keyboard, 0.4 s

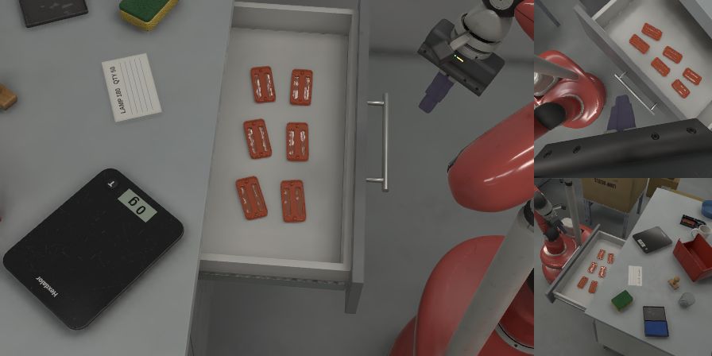R 260 1043 777, -34 93 -17, -78 -18 59, 0. Camera 1240, 1 85 52, 100 -1 0

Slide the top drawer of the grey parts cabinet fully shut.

> d5 f36 w17 k7 e13 j7
